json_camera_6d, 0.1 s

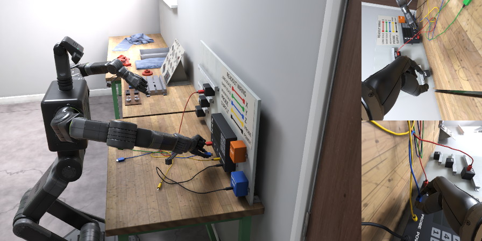R 117 154 1572, 79 48 38, -17 -43 88, 8, tips 19 32 124, 15 63 125, 6 45 62, -10 43 56, -22 41 51. L -204 -163 1949, 63 46 62, -50 -37 78, 19, tips 15 -23 125, 15 -70 126, 7 -44 74, -10 -40 66, -22 -39 59. Base. Camera 908, -3 -90 -44
{"right": {"position": [0.117, 0.154, 1.572], "rotation": [-0.587, 0.765, 0.264, -0.168, -0.434, 0.885], "gripper": 0.008, "thumb": [0.019, 0.032, 0.124], "index": [0.015, 0.063, 0.125], "middle": [0.006, 0.045, 0.062], "ring": [-0.010, 0.043, 0.056], "little": [-0.022, 0.041, 0.051]}, "left": {"position": [-0.204, -0.163, 1.949], "rotation": [-0.591, 0.806, 0.007, -0.498, -0.372, 0.783], "gripper": 0.019, "thumb": [0.015, -0.023, 0.125], "index": [0.015, -0.070, 0.126], "middle": [0.007, -0.044, 0.074], "ring": [-0.010, -0.040, 0.066], "little": [-0.022, -0.039, 0.059]}, "base": [0.000, 0.000, 0.000]}

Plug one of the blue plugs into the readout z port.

{"right": {"position": [0.126, 0.154, 1.575], "rotation": [-0.587, 0.764, 0.266, -0.166, -0.436, 0.885], "gripper": 0.000, "thumb": [0.019, 0.044, 0.121], "index": [0.016, 0.053, 0.122], "middle": [0.006, 0.045, 0.062], "ring": [-0.011, 0.042, 0.056], "little": [-0.021, 0.041, 0.051]}, "left": {"position": [-0.204, -0.163, 1.949], "rotation": [-0.591, 0.807, 0.008, -0.498, -0.373, 0.783], "gripper": 0.019, "thumb": [0.015, -0.024, 0.125], "index": [0.014, -0.070, 0.126], "middle": [0.007, -0.043, 0.074], "ring": [-0.010, -0.040, 0.066], "little": [-0.021, -0.039, 0.059]}, "base": [0.000, 0.000, 0.000]}
